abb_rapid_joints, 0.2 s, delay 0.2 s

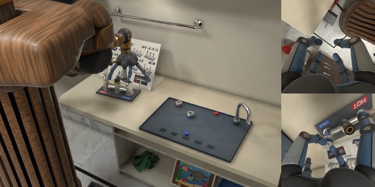R joints -56 60 78 73 -58 -92 -25, 749 -1 120, 0 0 -100, 98 20 0, 18, tips 0 -19 162, 121 0 174, 1 19 163, -124 0 173. L joints 76 77 -96 142 77 -97 140, 436 300 275, 0 0 -100, -26 -96 0, 60, tips 0 40 179, 39 0 179, 0 -40 179, -40 0 179. Torso joints 409. Base. Camera -692 -786 1067, 75 37 -54, 40 -91 -6
T_ROB_R: MoveAbsJ [-55.6,60.4,77.9,73.2,-58.1,-91.8,-25.4], vmax, fine, tool0;
T_ROB_R: g_MoveTo 17.9;
T_ROB_R: Set_thumb [0.0,-18.5,162.4];
T_ROB_R: Set_index [121.1,-0.1,174.5];
T_ROB_R: Set_middle [0.8,19.0,163.2];
T_ROB_R: Set_ring [-123.8,0.0,173.4];
T_ROB_L: MoveAbsJ [76.2,76.8,-95.8,141.8,76.8,-96.9,140.2], vmax, fine, tool0;
T_ROB_L: g_MoveTo 60.1;
T_ROB_L: Set_thumb [0.0,39.8,178.8];
T_ROB_L: Set_index [39.4,0.0,178.7];
T_ROB_L: Set_middle [0.0,-39.8,178.8];
T_ROB_L: Set_ring [-39.6,0.0,178.6];
Set_torso [409.0];
Set_base [0.0,0.0,0.0];

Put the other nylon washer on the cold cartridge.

T_ROB_R: MoveAbsJ [-55.6,60.2,77.9,73.0,-57.8,-91.5,-25.3], vmax, fine, tool0;
T_ROB_R: g_MoveTo 3.0;
T_ROB_R: Set_thumb [0.0,-16.1,160.5];
T_ROB_R: Set_index [121.0,-0.1,174.5];
T_ROB_R: Set_middle [0.9,14.0,160.1];
T_ROB_R: Set_ring [-122.3,0.0,174.3];
T_ROB_L: g_MoveTo 59.8;
T_ROB_L: Set_index [39.7,0.0,178.8];
T_ROB_L: Set_middle [0.0,-39.9,178.5];
T_ROB_L: Set_ring [-39.9,0.0,178.8];
